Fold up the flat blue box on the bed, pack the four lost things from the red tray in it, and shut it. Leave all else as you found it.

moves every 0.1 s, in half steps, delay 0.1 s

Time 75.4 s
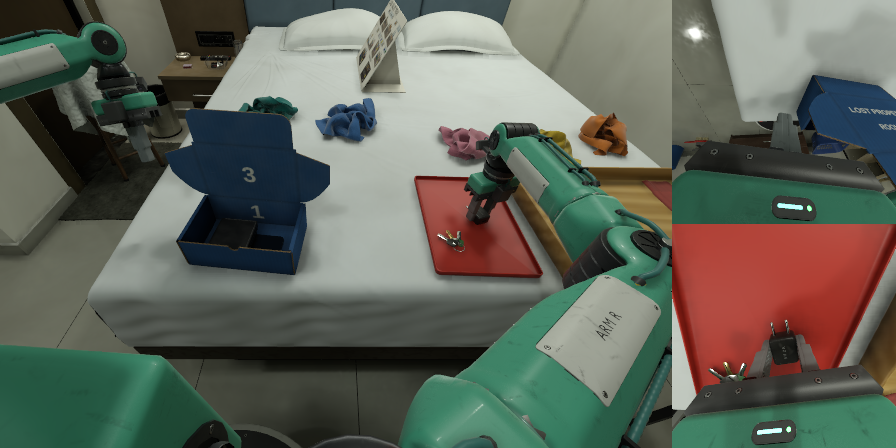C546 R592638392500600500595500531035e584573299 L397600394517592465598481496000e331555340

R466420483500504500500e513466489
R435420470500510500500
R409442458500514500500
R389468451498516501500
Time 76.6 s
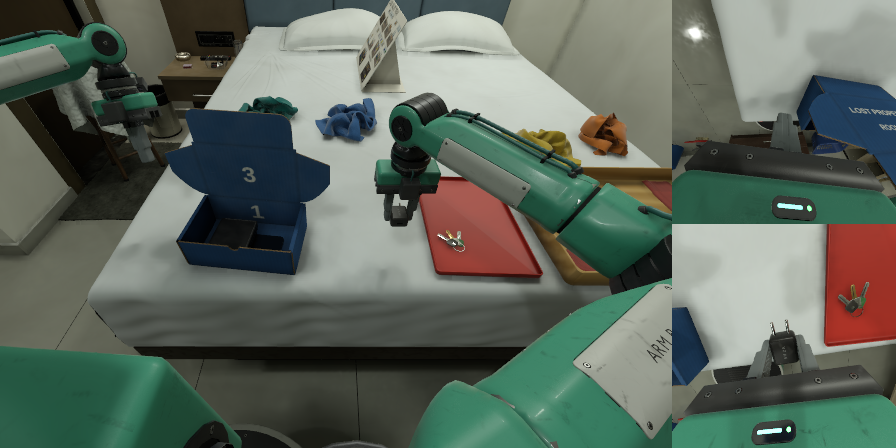C546 R527615364501600500600499498035e588566294 L397600394517592465598480496000e331555340

R375486458501514502500
R371490473498512501500
R369496493498508501500e431502587
R368502508e421504589
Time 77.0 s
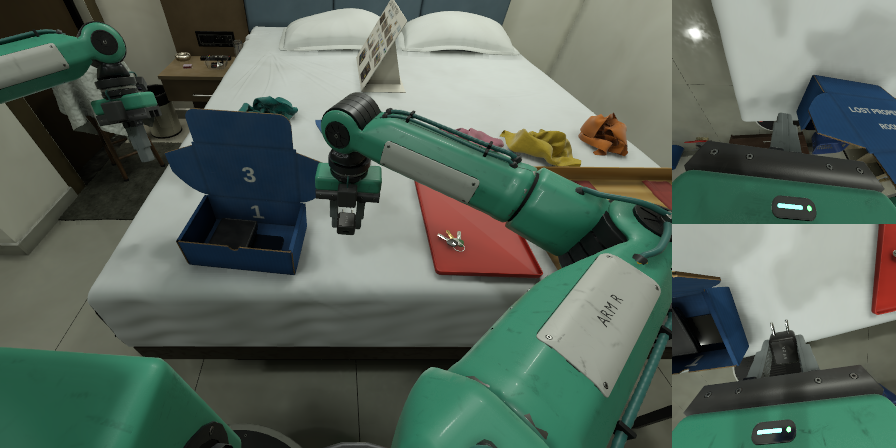C546 R499614358501600500599499489035e577567309 L397600394517592465598480496000e331555340

R370504518e411508586
R376506522e404508580
R398506520e415504563
R422504515
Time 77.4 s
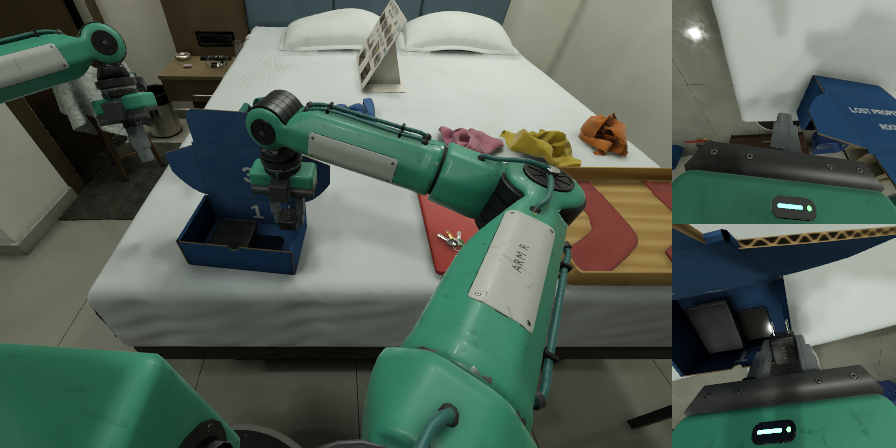C546 R473615363501600499599499489035e557568326 L397600394517592465598480496000e331555340

R450500509
R469500503
R487500501
hold
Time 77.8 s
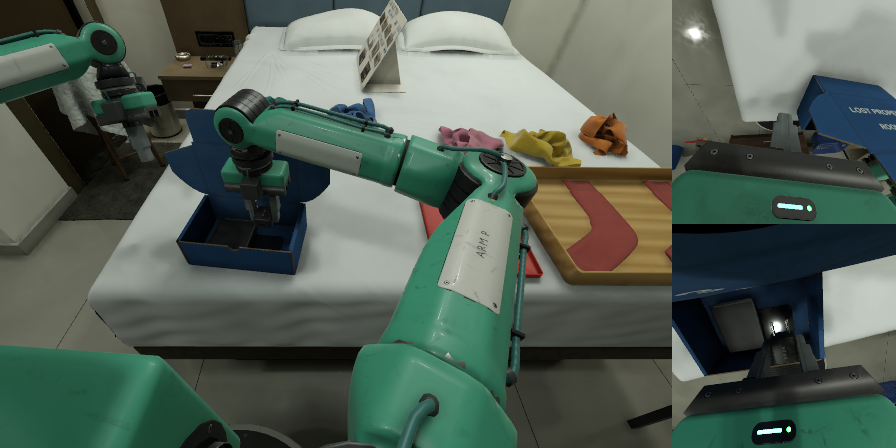C546 R465616364501600500599499489035e550568330 L397600394517592465598480496000e331555340

hold
R501498497
hold
R501498497
R503500497
hold
R502498499
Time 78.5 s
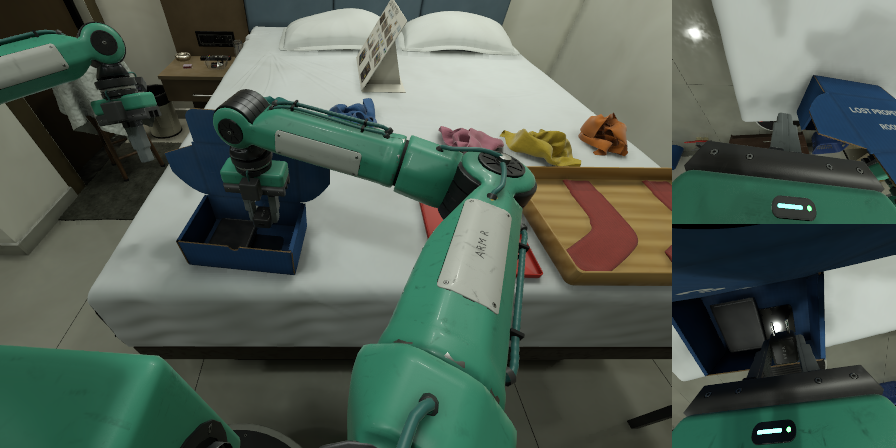C546 R465616364500600500599500489035e550568330 L397600394517592465598480496000e331555340

hold
hold
R501528497
R502560499
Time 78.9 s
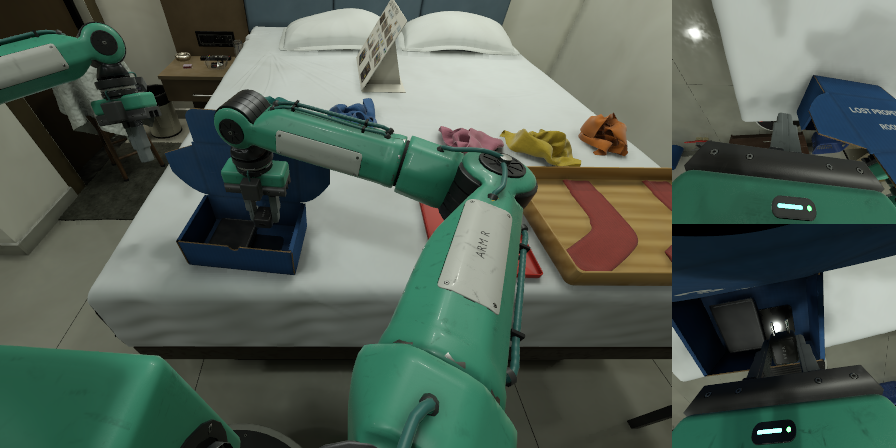C546 R465616364500600500599500489035e550570330 L397600394517592465598480496000e331555340

R502572499
R502568499
R502556499
R501542497
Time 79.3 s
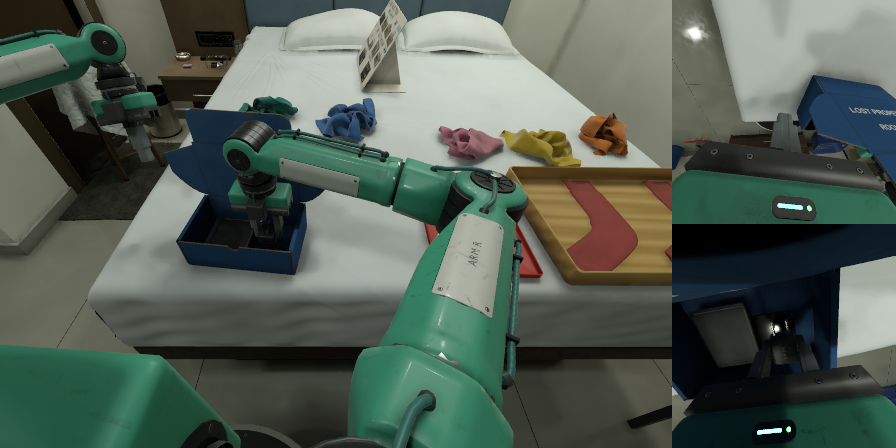C546 R465632364500600500599499489035e550578329 L397600394517592465598480496000e331555340

R499526498e499510498
R499516498e496502501
hold
R501500497500502500510
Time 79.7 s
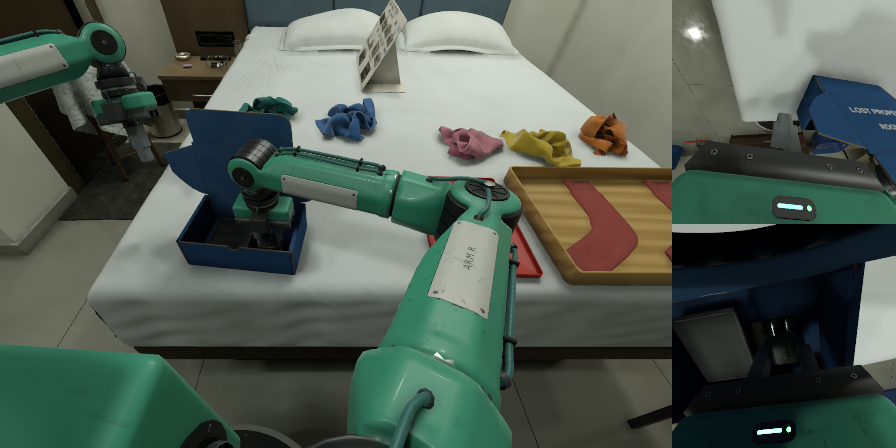C546 R465638364500600500599500489035e550579329 L397600394517592465598480496000e331555340

hold
hold
hold
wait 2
R500472500
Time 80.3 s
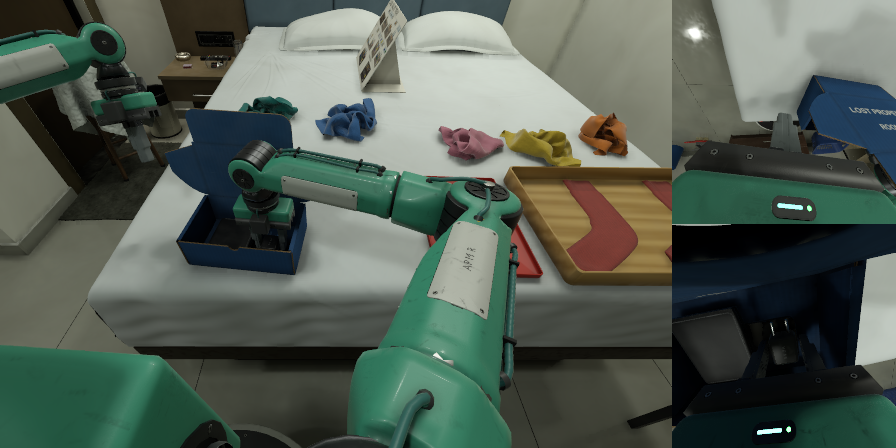C546 R465638364500600500599500488045e550579329 L397600394517592465598480496000e331555340

R502440499
R509408495
R524392491
R563414484
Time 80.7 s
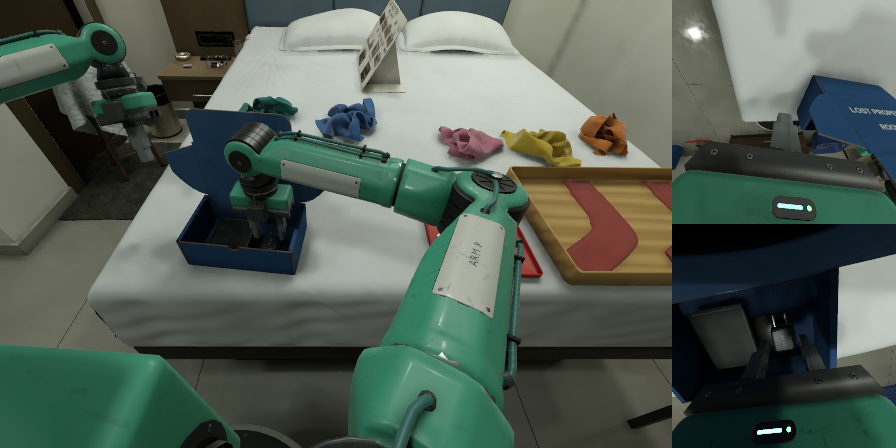C546 R467623364500600500599500488045e553571329 L397600394517592465598480496000e331555340

R600452476e582472447
R620480473500498500500e593484430
R625494475500496500506e593492419
R625502486500494500500
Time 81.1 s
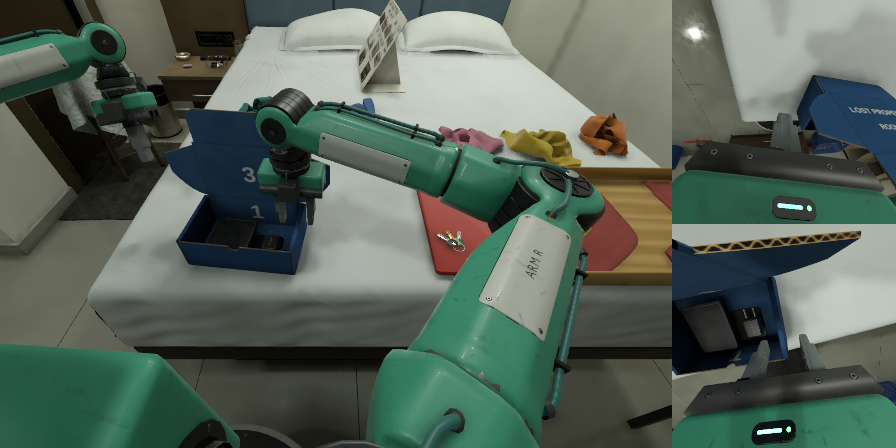C546 R489613359500600500599500490045e573567314 L397600394517592465598480496000e331555340

R627500496500490500507
R626500505499486498500
R625498514499482498508
R625502518499480498500
